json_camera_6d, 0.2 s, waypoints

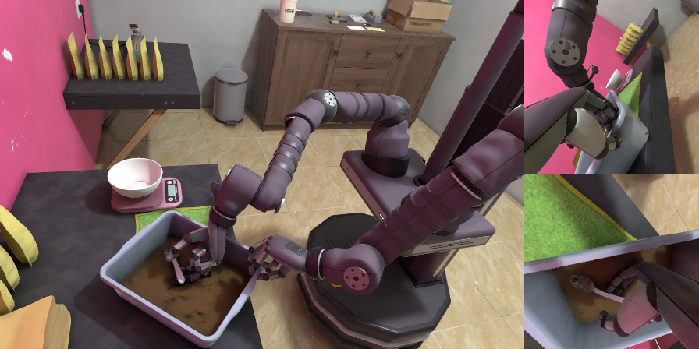R -208 206 786, -88 46 -10, 37 81 46, 34, tips 16 27 138, 22 73 142, 4 80 142, -9 30 61, -21 31 56. L -12 226 776, -66 60 46, 57 79 -21, 0, tips 15 -33 139, 24 -49 140, 6 -47 140, -9 -37 58, -23 -35 52. Camera 735, 13 -78 -61
{"right": {"position": [-0.208, 0.206, 0.786], "rotation": [-0.293, -0.369, 0.882, 0.372, 0.806, 0.461], "gripper": 0.034, "thumb": [0.016, 0.027, 0.138], "index": [0.022, 0.073, 0.142], "middle": [0.004, 0.080, 0.142], "ring": [-0.009, 0.030, 0.061], "little": [-0.021, 0.031, 0.056]}, "left": {"position": [-0.012, 0.226, 0.776], "rotation": [0.493, -0.122, 0.862, 0.571, 0.793, -0.214], "gripper": 0.000, "thumb": [0.015, -0.033, 0.139], "index": [0.024, -0.049, 0.140], "middle": [0.006, -0.047, 0.140], "ring": [-0.009, -0.037, 0.058], "little": [-0.023, -0.035, 0.052]}}

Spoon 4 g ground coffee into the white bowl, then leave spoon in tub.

{"right": {"position": [-0.208, 0.206, 0.786], "rotation": [-0.293, -0.369, 0.882, 0.372, 0.806, 0.461], "gripper": 0.030, "thumb": [0.016, 0.026, 0.139], "index": [0.021, 0.066, 0.142], "middle": [0.004, 0.073, 0.142], "ring": [-0.009, 0.030, 0.062], "little": [-0.021, 0.031, 0.056]}, "left": {"position": [-0.012, 0.226, 0.776], "rotation": [0.496, -0.119, 0.860, 0.570, 0.792, -0.219], "gripper": 0.000, "thumb": [0.013, -0.049, 0.134], "index": [0.021, -0.039, 0.135], "middle": [0.006, -0.043, 0.138], "ring": [-0.009, -0.037, 0.058], "little": [-0.023, -0.035, 0.052]}}
